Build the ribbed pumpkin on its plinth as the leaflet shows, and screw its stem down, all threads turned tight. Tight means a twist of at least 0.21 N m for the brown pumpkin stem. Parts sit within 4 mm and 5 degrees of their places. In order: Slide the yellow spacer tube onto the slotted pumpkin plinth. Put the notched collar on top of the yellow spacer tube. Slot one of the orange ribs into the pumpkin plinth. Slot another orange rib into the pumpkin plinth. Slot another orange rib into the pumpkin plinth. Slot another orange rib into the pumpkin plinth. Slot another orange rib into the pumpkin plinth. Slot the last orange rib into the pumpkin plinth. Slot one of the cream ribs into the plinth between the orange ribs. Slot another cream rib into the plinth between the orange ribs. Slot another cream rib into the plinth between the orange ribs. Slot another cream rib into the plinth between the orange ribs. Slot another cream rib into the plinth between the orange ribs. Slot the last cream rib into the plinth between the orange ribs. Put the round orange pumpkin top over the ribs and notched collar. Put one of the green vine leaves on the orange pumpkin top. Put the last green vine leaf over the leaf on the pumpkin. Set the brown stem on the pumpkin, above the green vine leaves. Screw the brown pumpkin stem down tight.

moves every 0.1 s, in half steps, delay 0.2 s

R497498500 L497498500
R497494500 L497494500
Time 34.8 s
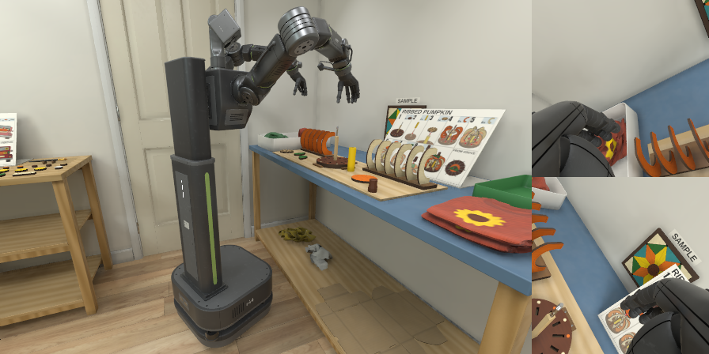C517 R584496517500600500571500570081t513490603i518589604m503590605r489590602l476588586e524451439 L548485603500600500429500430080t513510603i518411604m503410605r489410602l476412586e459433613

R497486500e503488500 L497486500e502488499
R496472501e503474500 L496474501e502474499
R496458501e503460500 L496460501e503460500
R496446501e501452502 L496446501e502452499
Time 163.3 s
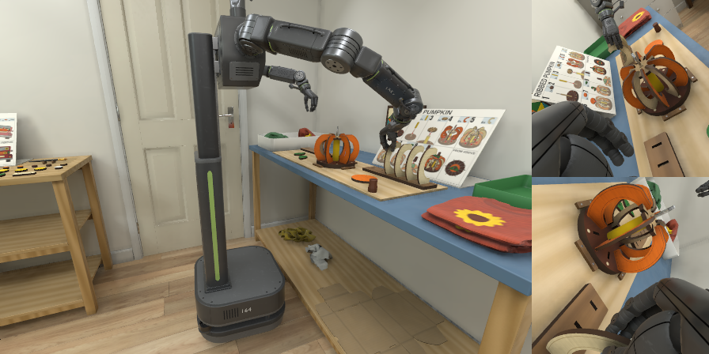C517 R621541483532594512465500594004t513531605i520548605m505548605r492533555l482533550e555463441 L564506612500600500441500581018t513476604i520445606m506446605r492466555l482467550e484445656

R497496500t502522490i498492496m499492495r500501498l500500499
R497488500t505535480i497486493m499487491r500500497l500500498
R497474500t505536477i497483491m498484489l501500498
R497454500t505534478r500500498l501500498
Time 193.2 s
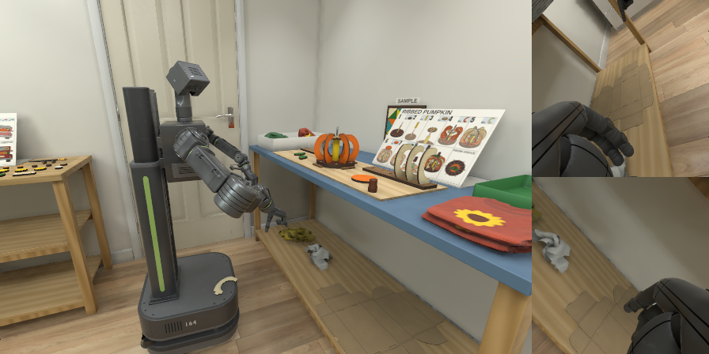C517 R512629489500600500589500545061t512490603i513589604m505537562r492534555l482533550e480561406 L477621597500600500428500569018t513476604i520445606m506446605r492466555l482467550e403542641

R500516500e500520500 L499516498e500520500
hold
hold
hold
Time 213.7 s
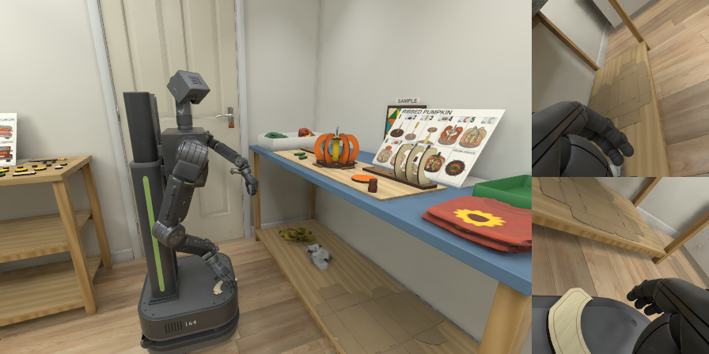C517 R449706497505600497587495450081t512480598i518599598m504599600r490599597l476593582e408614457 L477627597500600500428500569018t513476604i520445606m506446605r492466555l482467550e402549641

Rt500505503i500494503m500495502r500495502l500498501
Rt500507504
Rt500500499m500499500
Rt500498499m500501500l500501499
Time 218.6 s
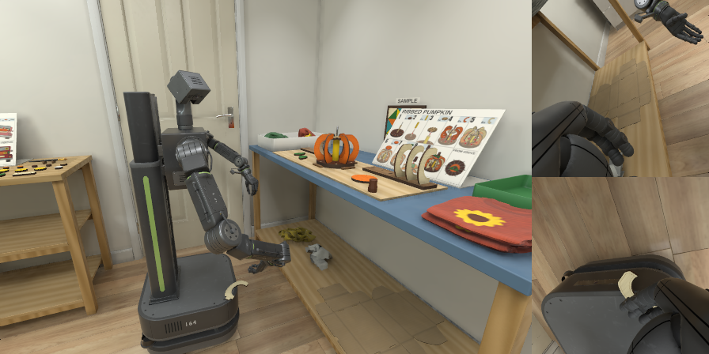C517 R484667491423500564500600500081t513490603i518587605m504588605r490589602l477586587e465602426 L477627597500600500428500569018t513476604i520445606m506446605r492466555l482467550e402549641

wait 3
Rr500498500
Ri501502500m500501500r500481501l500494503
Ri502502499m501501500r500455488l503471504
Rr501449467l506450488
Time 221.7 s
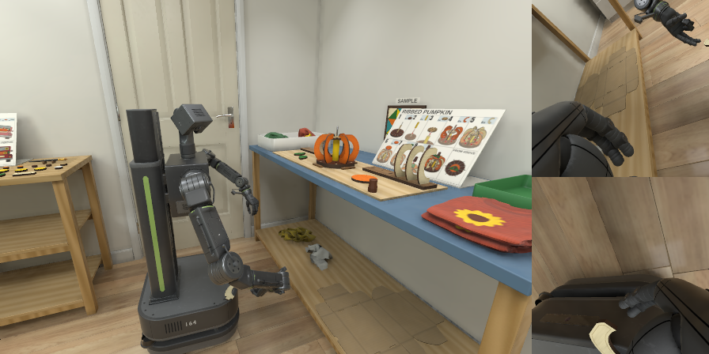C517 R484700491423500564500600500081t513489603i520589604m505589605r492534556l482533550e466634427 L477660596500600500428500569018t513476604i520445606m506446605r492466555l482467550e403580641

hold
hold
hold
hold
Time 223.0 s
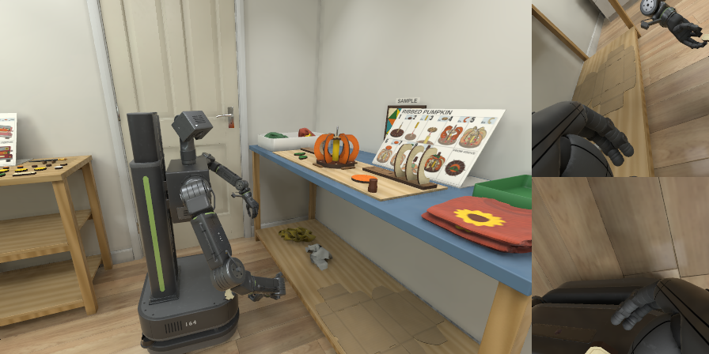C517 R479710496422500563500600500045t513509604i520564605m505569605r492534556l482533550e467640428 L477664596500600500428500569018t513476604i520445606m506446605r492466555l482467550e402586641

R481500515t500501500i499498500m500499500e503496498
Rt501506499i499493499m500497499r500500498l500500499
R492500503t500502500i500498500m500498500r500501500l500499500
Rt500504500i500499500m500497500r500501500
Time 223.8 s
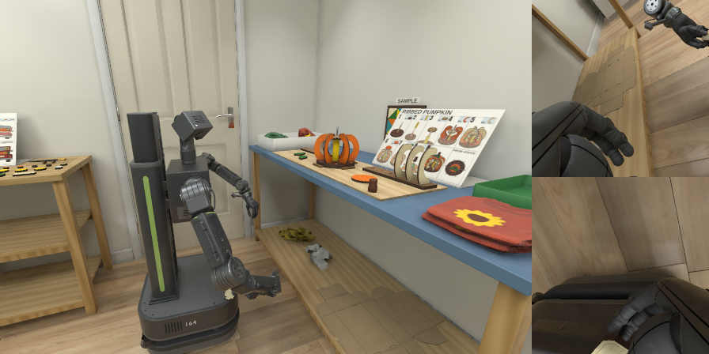C517 R475710499423500563500600500017t513525604i520554605m505555605r492534555l482533549e468640427 L477664596500600500428500569018t513476604i520445606m506446605r492466555l482467550e402586641

hold
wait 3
Rt500505500i500496500m500495500
hold
Ri500496500
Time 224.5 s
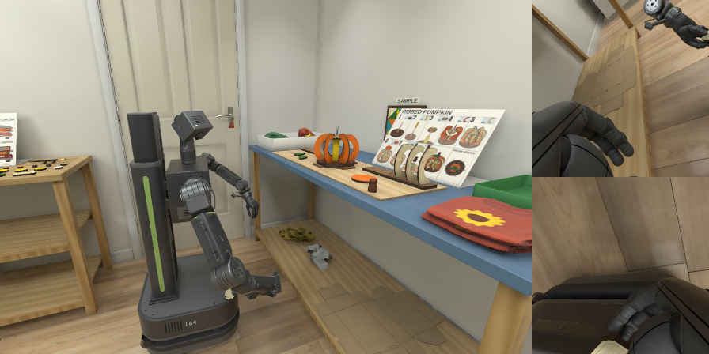C517 R475710499422500563500600500021t513523604i520556605m505556605r492534555l482533550e468640427 L477664596500600500428500569018t513476604i520445606m506446605r492466555l482467550e402586641

Rt500504500i500496500m500495500
Rt500504500i500496500m500495500
Ri500496500m500495500
Rt500504500i500495500m500495500
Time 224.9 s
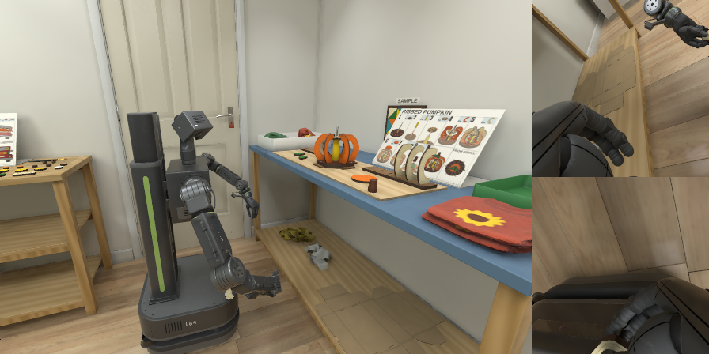C517 R475710499422500563500600500010t513528604i520551605m505550605r492534555l482533550e468640427 L477664596500600500428500569018t513476604i520445606m506446605r492466555l482467550e402586641

Rt500504500i500495500m500495500
Rt500499500i500495500m500500499
Rt500502499m500498499
Rt501509497i499497499m500496498r500500499l500500499
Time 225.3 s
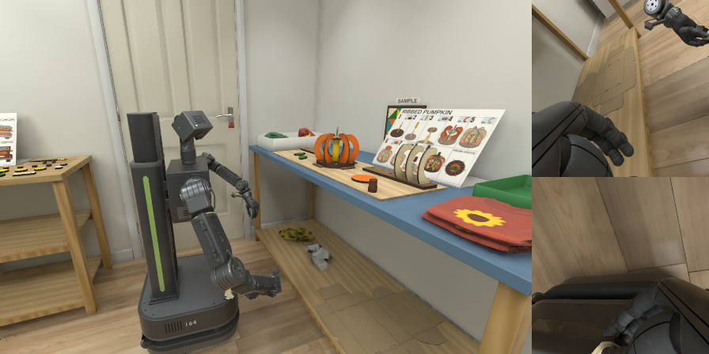C517 R475710499422500563500600500003t513530605i520546606m505546606r492534555l482533550e468640427 L477664596500600500428500569018t513476604i520445606m506446605r492466555l482467550e402586641

Rt501517494i498495497m499492497r500500497l500500498
Rt502521492i498493497m499491496l501500498
Rt502519492i498493496l501500498
Rt502518493i498492497m500491495r500500498l501501498
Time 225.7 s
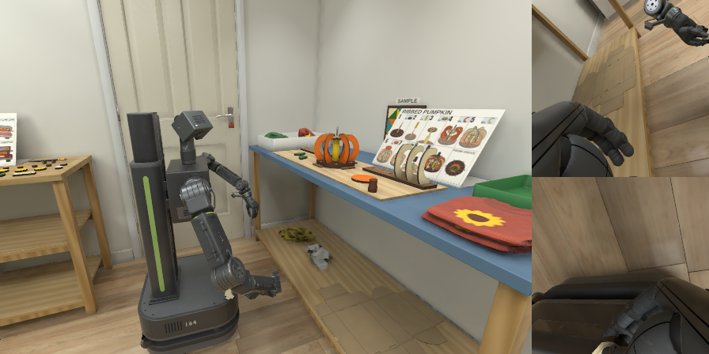C517 R475710499422500563500600500002t513531604i520545605m505545605r492534554l482533549e468640427 L477664596500600500428500569018t513476604i520445606m506446605r492466555l482467550e402586641

Rr500500498
Rm499490495r500500498l500500498
hold
Rr500500498l500500498
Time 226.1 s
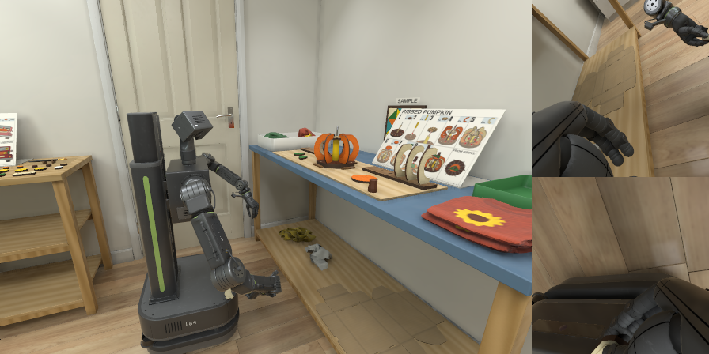C517 R475710499422500563500600500001t513532604i519546605m506545605r492534551l483533547e468640427 L477664596500600500428500569018t513476604i520445606m506446605r492466555l482467550e402586641

hold
R500496500
R500488500i499491496r500501498l500501499
R500480500
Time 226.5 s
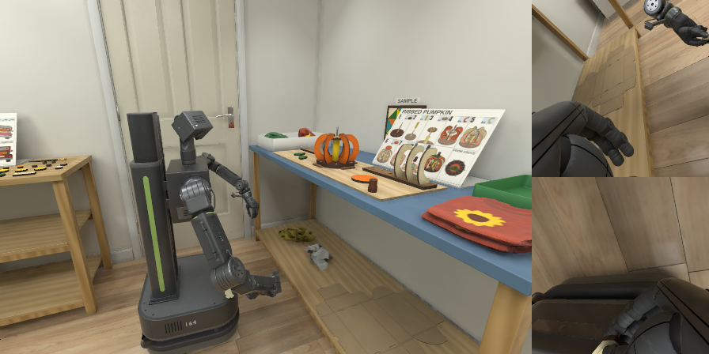C517 R475710499422500563500600500001t513532604i519546606m505545605r492534549l482533545e468640427 L477664596500600500428500569018t513476604i520445606m506446605r492466555l482467550e402586641

R499472498
R499468498
R500468500i498492497r499501499l500501499
R500474500
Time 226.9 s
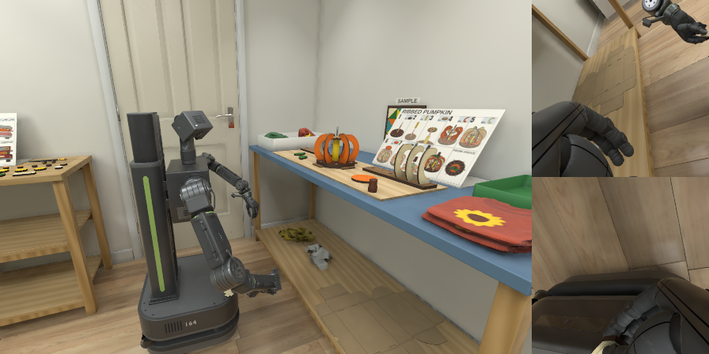C517 R475706499422500563500600500001t513532604i520545605m505545605r492535548l482534544e468638425 L477664596500600500428500569018t513476604i520445606m506446605r492466555l482467550e402586641

hold
hold
hold
hold
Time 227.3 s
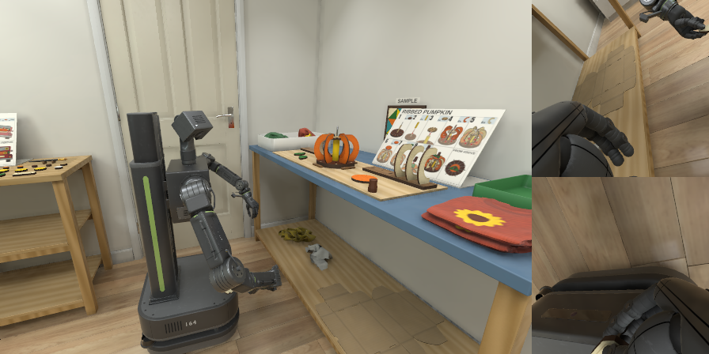C517 R475702499423500563500600500001t513532604i520545605m505545605r491535547l482535543e468636423 L477664596500600500428500569018t513476604i520445606m506446605r492466555l482467550e402586641

R500498500
R500492500e501492502 L500492500e500492500
R500482500e501482502 L500482500e500482500
R500470500e501470502 L498470501e500470500
R499460498e501462502 L499460498e500460500
R499452498e500454500 L499452498e500452500
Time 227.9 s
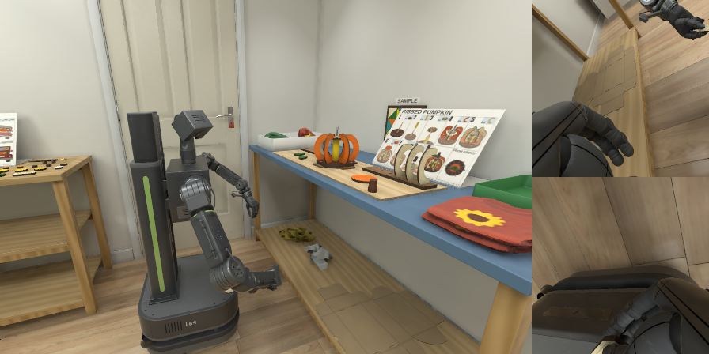C517 R475701499422500563500600500001t513532604i520545605m505545605r491535547l482535543e468635423 L477663596500600500428500569018t513476604i520445606m506446605r492466555l482467550e402585641

R499444498e500448497 L499442498e500448500
R500438500e502444496 L500438500e497446500
R500438500e502444496 L500438500e497446500
R500444500e502448499 L500444500e500448500
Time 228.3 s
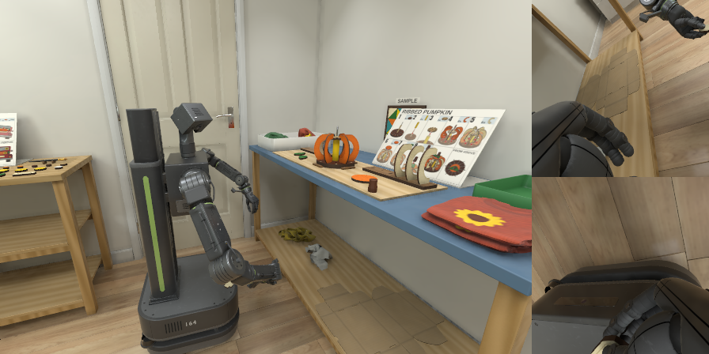C517 R475693499422500563500600500001t513532604i520545605m505545605r491535547l482535543e468627422 L477655596500600500428500569018t513476604i520445606m506446605r492466555l482467550e402577641

R500448500e500450500 L499448498e500450500
R500450500e500450500 L499448498e500450500
R499450498t501517493m500490494r500501500e500452503 L499450498e500450500
R499450498e500450503 L500448500e502450499
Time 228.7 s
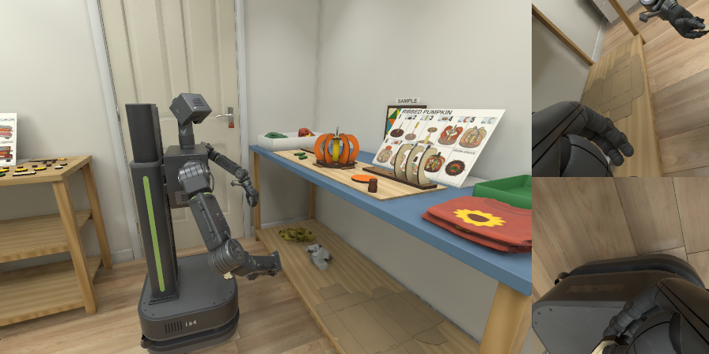C517 R475682499422500563500600500001t513532604i520545605m505545605r491535547l482535543e468617422 L477644596500600500428500569018t513476604i520445606m506446605r492466555l482467550e401568641

R499448498e501448502 L500448500e502448499
R500446500e500448500 L499446498e500448500
R500448500e500450500 L499448498e500448500
R500450500e501452502 L499450498e500450500
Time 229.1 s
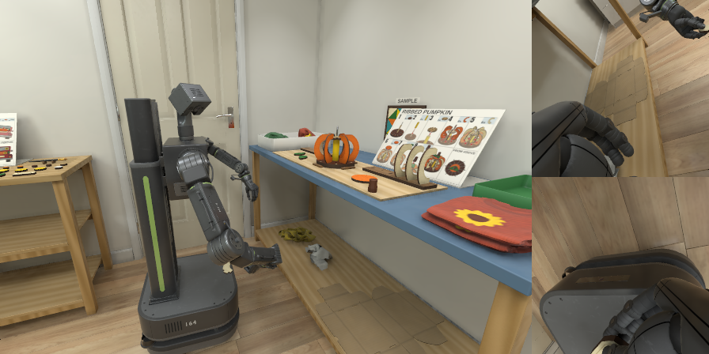C517 R475673499422500563500600500001t513532604i520545605m507545605r491536547l482535543e468608422 L477635597500600500428500569018t513476604i520445606m506446605r492466555l482467550e401559641

R497448500e500450500 L500448500e500450500
R499450498e501450502 L500450500e502450499
R499448498e501450502 L497448500e500448500
R500448500e501450502 L497448500e500448500
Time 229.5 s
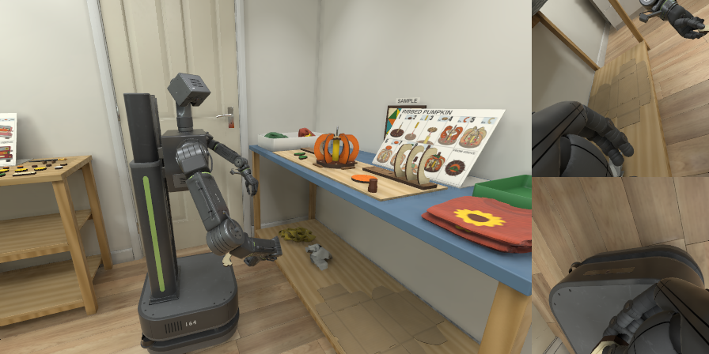C517 R475664499422500563500600500001t513532604i520545605m507545605r491536547l482535543e468599422 L477626596500600500428500569018t513476604i520445606m506446605r492466555l482467550e401550641

R500446500e500450500 L499446498e500448500
R500452500e500452503 L500450500e503450500
R499450498e501450502 L499450498e503450500
R497448500e501450502 L499448498e500450500
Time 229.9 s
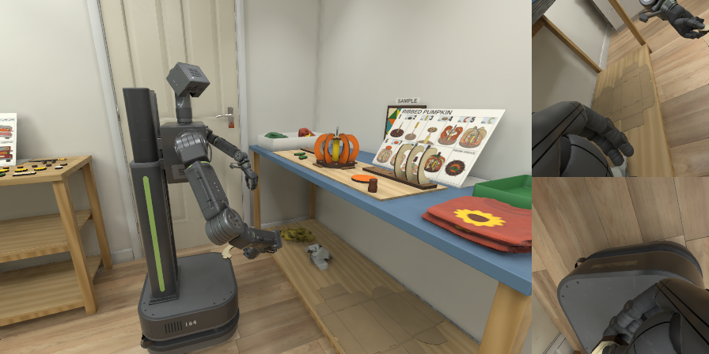C517 R475655499422500563500600500001t513532604i520545605m507545605r491536547l482535543e468590422 L477617597500600500428500569018t513476604i520445606m506446605r492466555l482467550e401541641

R499448498e500448500 L499448498e500450500
R499448498e501450502 L500448500e500450500
R500450500e501450502 L500450500e503450500
R500450500e501452502 L499450498e503450500
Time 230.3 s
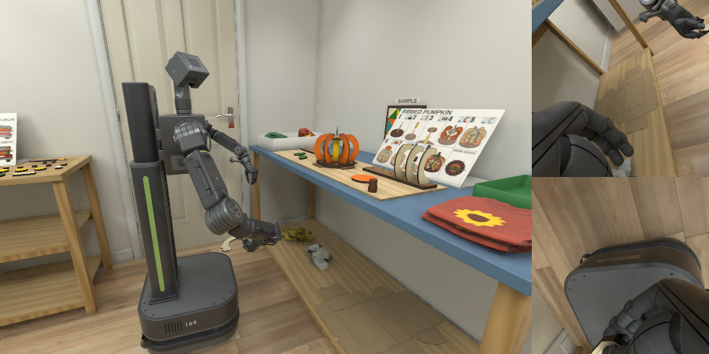C517 R475646499422500563500600500001t513532604i520545605m507545605r491536547l482535543e468581422 L477608596500600500428500569018t513476604i520445606m506446605r492466555l482467550e401532641

R500454500t502517493m497489494e500454503 L499452498e503452500
R499460498e499456506 L499458498e504454499
R497470500e499464508 L499470498e506462501
R499480498m502491495e499476506 L497480500e504474499
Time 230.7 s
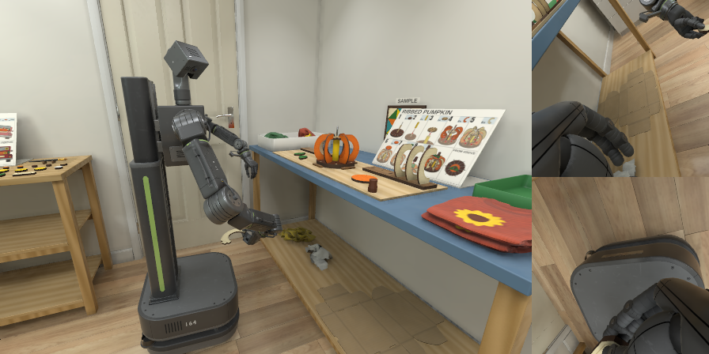C517 R475637499422500563500600500001t513532604i520545605m506545605r491536547l482535543e468572422 L477599596500600500428500569018t513476604i520445606m506446605r492466555l482467550e401523641

hold
R500496500
L499498498
hold
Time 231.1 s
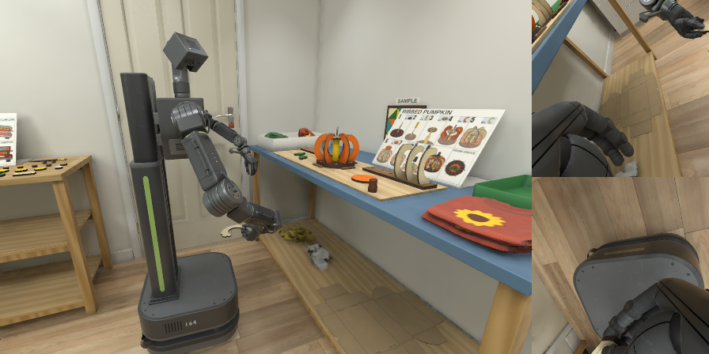C517 R475633499422500563500600500001t514531604i520545605m504544605r491536547l482535543e468567423 L477595597500600500428500569018t513476604i520445606m506446605r492466555l482467550e402517641

hold
R499496498 L499496498
R499492498 L499492498
R499484498e503484500 L499482498e500486500
R499472498t500517493e501472502 L500472500e503472500
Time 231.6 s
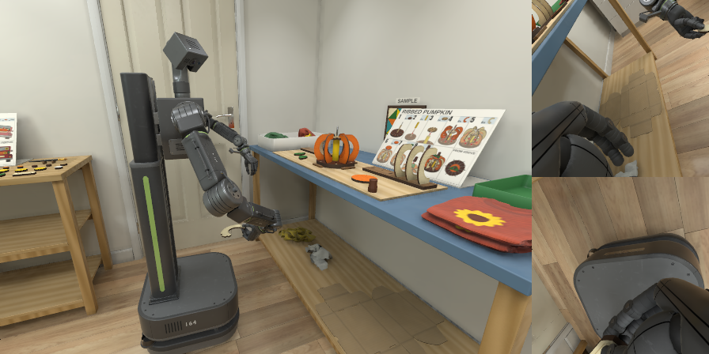C517 R475633499422500563500600500001t514531604i520545605m506544605r491536547l482535543e468567423 L477595596500600500428500569018t513476604i520445606m506446605r492466555l482467550e402517641

R499462498e501462504 L500462500e503460500
R497454500e500454503 L499454498e503454500
R498444501e500448500 L497444500e500448500
R500436500e502444496 L497434500e497444500
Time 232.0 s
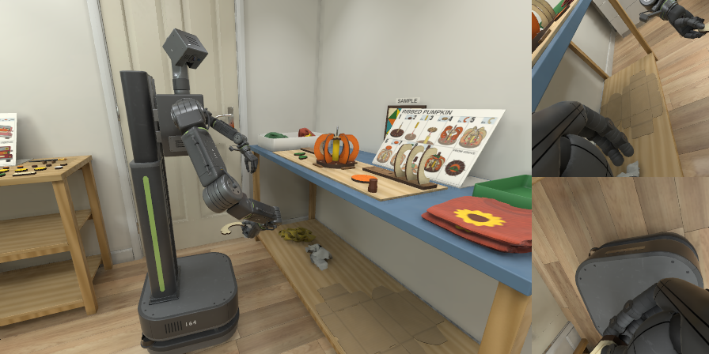C517 R475629499422500563500600500001t514531604i520545605m506544605r491536547l482535543e468563423 L478591597500600500428500569018t513476604i520445606m506446605r492466555l482467550e402513641

R499436498e502444496 L499436498e497446500
R499440498e502444496 L499440498e500446500
R499446498e502448499 L499446498e500448500
R500450500e501452502 L499450498e503450500
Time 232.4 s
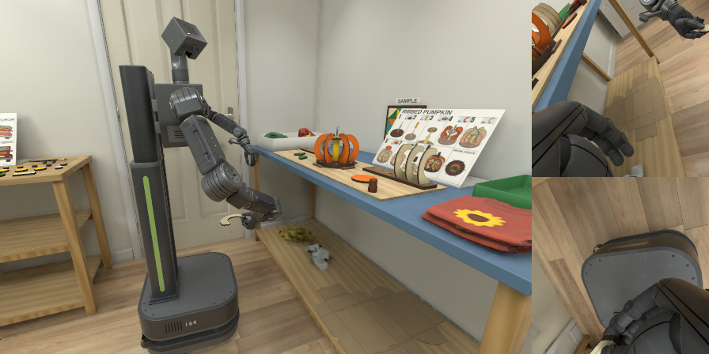C517 R475619499422500563500600500001t514531604i520545605m506544605r491536547l482535543e468554422 L477580597500600500428500569018t513476604i520445606m506446605r492466555l482467550e401504641

R500450500t499518494m499492496e501452502 L499450498e500452500
R499450498e500452503 L499450498e502452499
R499448498e500450503 L499448498e500450500
R497446500e500448500 L500446500e502448499
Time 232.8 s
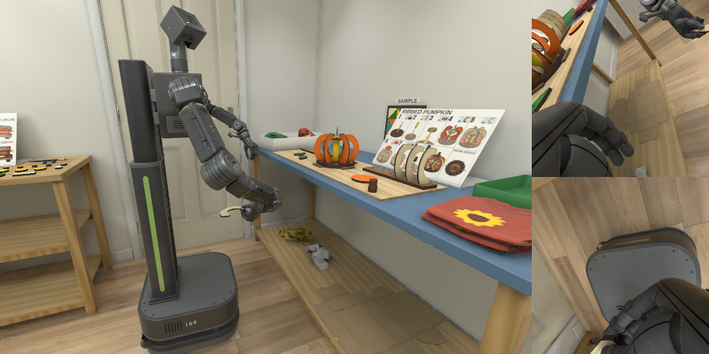C517 R475609499422500563500600500001t514531604i520545605m506544605r491536547l482535543e468544422 L477571596500600500428500569018t513476604i520445606m506446605r492466555l482467550e401495641

R497448500e501450502 L499448498e503448500
R499448498e501450502 L499446498e500448500
R499450498e501450502 L499448498e502450499
R500448500e501450502 L497448500e500450500
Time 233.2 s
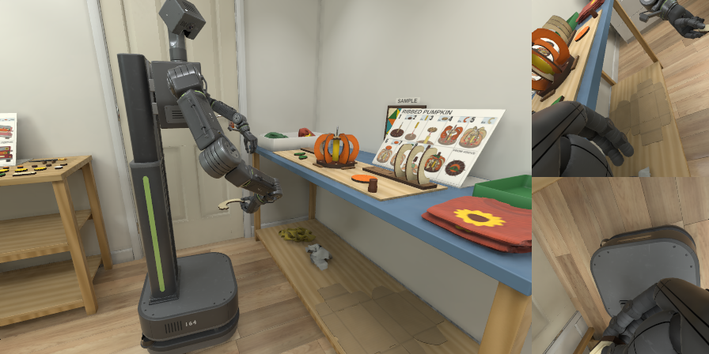C517 R475600499422500563500600500001t513531605i520545605m506544605r491536547l482535543e468535422 L477562597500600500428500569018t513476604i520445606m506446605r492466555l482467550e401486641

R500450500e501450502 L497450500e503450500
R499448498e501450502 L499448498e502450499
R499448498e501450502 L499448498e503450500
R499448498e500450500 L499448498e503450500
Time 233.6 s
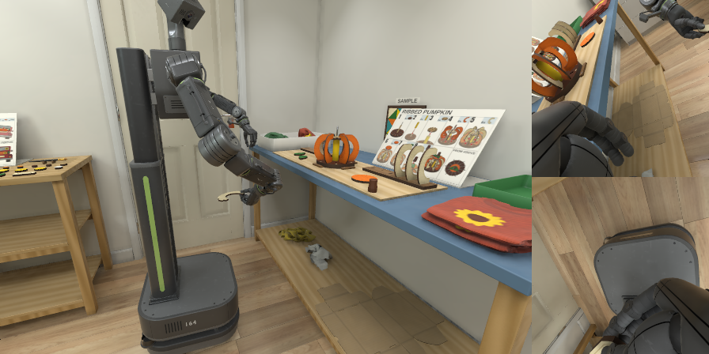C517 R475591499422500563500600500001t513531605i520545605m506544605r491536547l482535543e468526422 L477553597500600500428500569018t513476604i520445606m506446605r492466555l482467550e401476641

R499450498e501452502 L499450498e503450500
R499452498e501452502 L499450498e503452500
R497450500e501452502 L499450498e500452500
R497450500e500452503 L497450500e500452500
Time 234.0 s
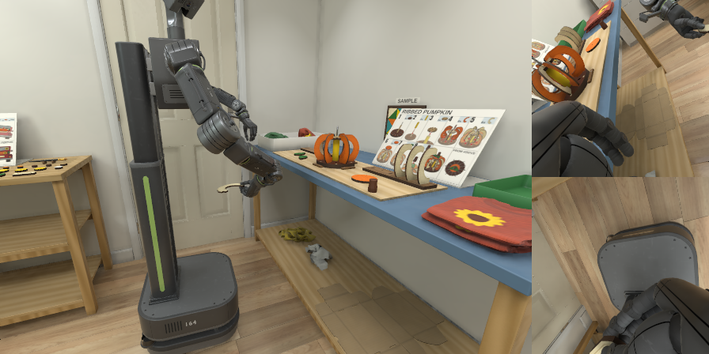C517 R475582499422500563500600500001t513531605i520545605m506544605r491536547l482535543e468517422 L477544596500600500428500569018t513476604i520445606m506446605r492466555l482467550e401467641

R499448498e500450503 L497448500e500450500
R499448498e501448502 L499448498e503448500
R499452498e502450503 L499450498e504448499
R499458498e501454507 L499458498e507452499
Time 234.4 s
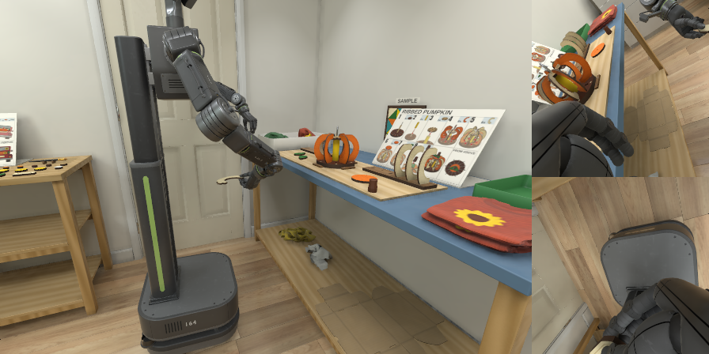C517 R475573499422500563500600500001t513531605i520545605m506544605r491536547l482535543e468508422 L477535597500600500428500569018t513476604i520445606m506446605r492466555l482467550e401459641

R500468500e501464507 L499468498e506460501
R499478498e499476506 L499478498e504474499
hold
hold
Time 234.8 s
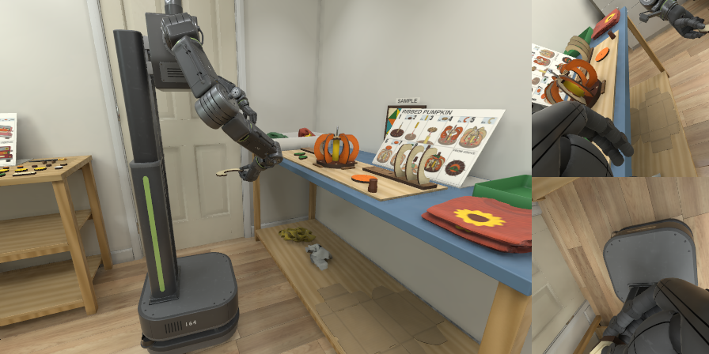C517 R475566499422500563500600500001t513531605i520545605m506544605r491536547l482535543e468500423 L477528597500600500428500569018t513476604i520445606m506446605r492466555l482467550e402450641

hold
R498496501
R501488504501498494500
R503474508500496487500
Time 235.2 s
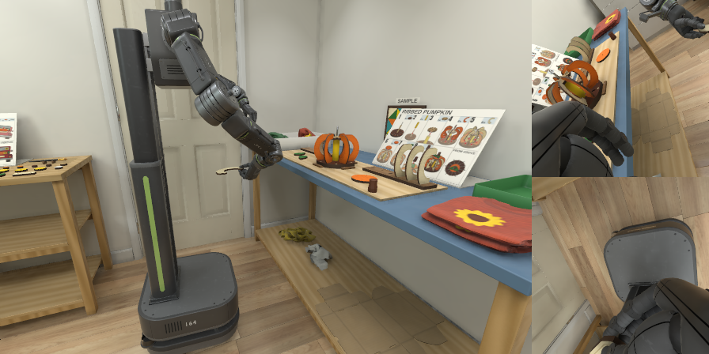C517 R475565499422500563500600500001t513531605i520545605m506544605r491536547l482535543e468499423 L478526597500600500428500569018t513476604i520445606m506446605r492466555l482467550e402449641

R508452514502490476500
R513432520503488468500
R515420526506486462500
R516414528509486460500 L497498500
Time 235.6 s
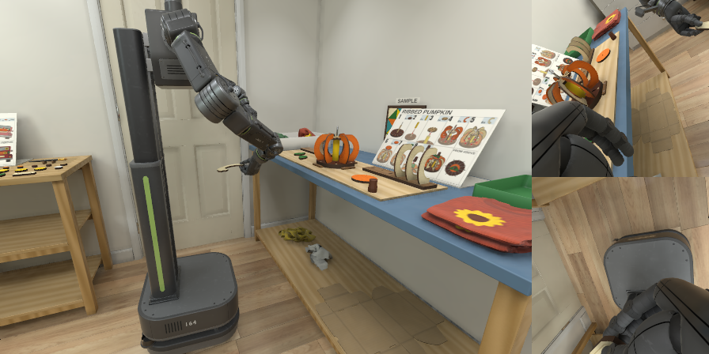C517 R476559501421507560509600500001t513531605i520545605m506544605r491536547l482535543e469497421 L478526596500600500428500569018t513476604i520445606m506446605r492466555l482467550e402449641

R515414529513484462500
R515414529516484462500
R516416531520484464500t499518492i498493497
R519416531523486464500
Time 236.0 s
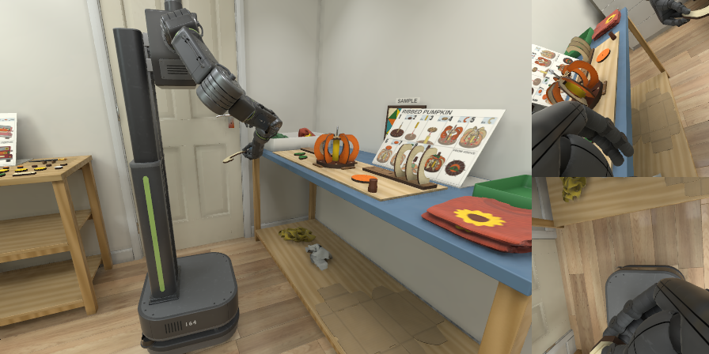C517 R479545506419525554533594507001t513531605i520545605m506544605r491536547l482535543e471491416 L477526597500600500428500569018t513476604i520445606m506446605r492466555l482467550e402449641

R520420535527486466500
R522424538529486470500
R526428543532486473500
R527432545534486476500
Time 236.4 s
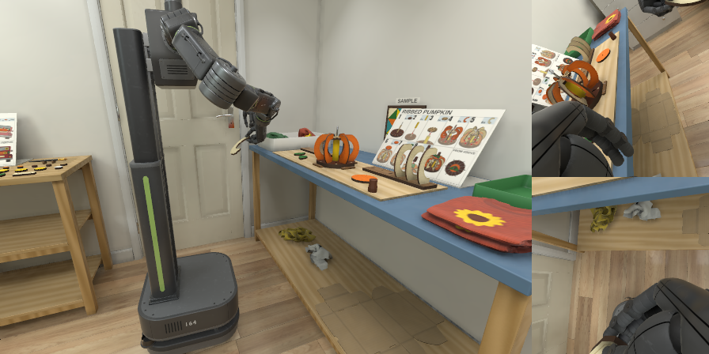C517 R483531512421535551552582523001t513531605i520545605m506545605r491536547l482535543e474487415 L477526597500600500428500569018t513476604i520445606m506446605r492466555l482467550e402449641

R529434551536486477500
R533438555538486481500
R535440559541486484500
R538444562540486487500
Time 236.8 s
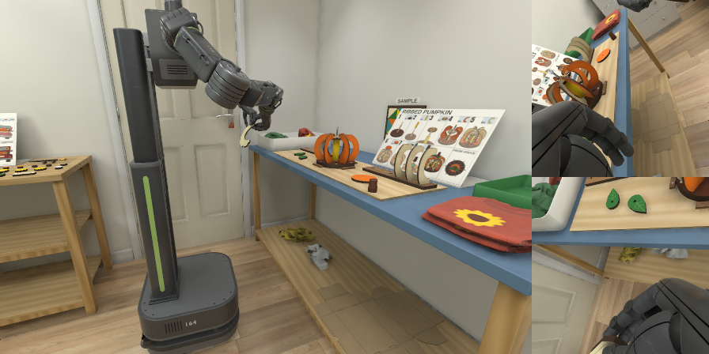C517 R489519520422537551561566544001t513531604i520545605m506545605r491536547l482535543e477487417 L477526597500600500428500569018t513476604i520445606m506446605r492466555l482467550e402449641

R539444563543486490500
R539446563544486494500
R538448562543486497500
R535452559540488499500
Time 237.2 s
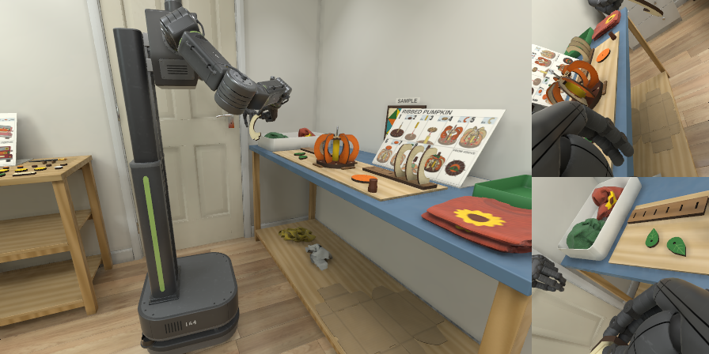C517 R496509531420531552560548564001t513531604i520545605m506545605r491536547l482535543e480491425 L477526597500600500428500569018t513476604i520445606m506446605r492466555l482467550e402449641

R528460546531490501500
R519472531522494503500
R509482515t500517493m499490494
R502492506506500501500
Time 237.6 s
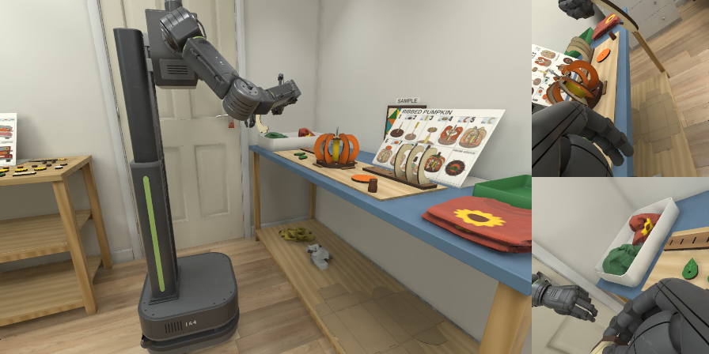C517 R502501541416519551555531578001t513531604i520545605m506545605r491536547l482535543e484496438 L477526597500600500428500569018t513476604i520445606m506446605r492466555l482467550e402449641

R499496498503500500500
hold
hold
R499500498
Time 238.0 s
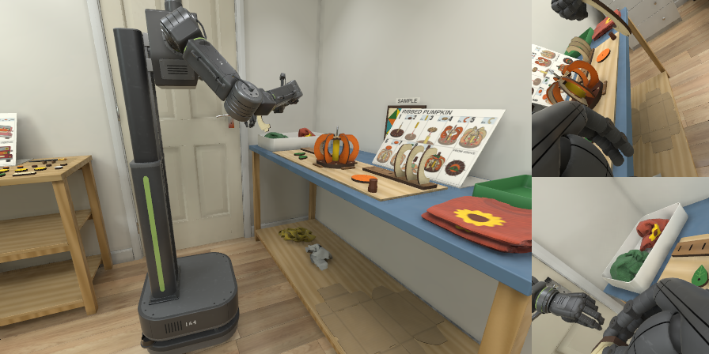C517 R503499543416517551554529579001t513531605i520545605m508544605r491536547l482535543e484497441 L477526597500600500428500569018t513476604i520445606m506446605r492466555l482467550e402449641

B505500500
B514500500
B524500500
B532499500
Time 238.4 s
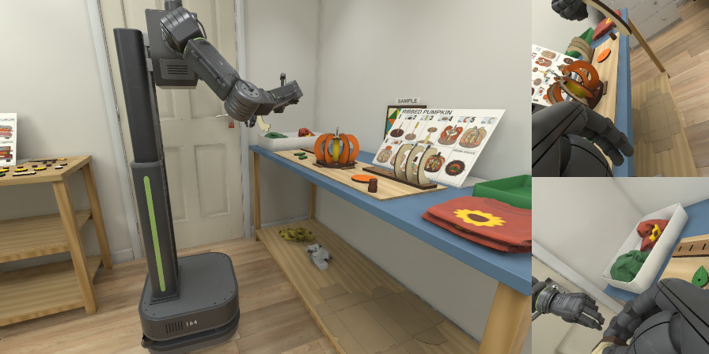C517 R504499543416517551554528579001t513531605i520545605m508544605r491536547l482535543e485497441 L478526597501600500428500569018t513476604i520445606m506446605r492466555l482467550e402449641

Rt501518493i499494497 B540499500
B546500500
B550500500
B553499500
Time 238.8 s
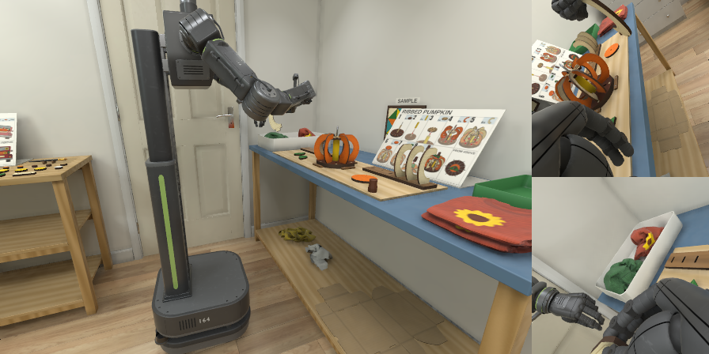C517 R519499547416516551554529579001t513531605i520545605m508544605r491536547l482535543e498497445 L494526601500600500428500569018t513476604i520445606m506446605r492466555l482467550e416449645

B553499500
B551499500
B548499500
Rt502518493i498495498m497489494 B543500500
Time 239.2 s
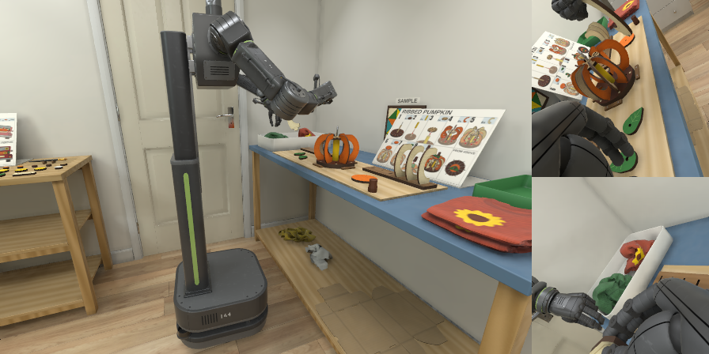C517 R542499554416516551554529579001t513531605i521545605m508544605r491536547l482535543e520497451 L516526608500600500428500569018t513476604i520445606m506446605r492466555l482467550e437449651

B536500500
B528500500
B519500501
B510500500
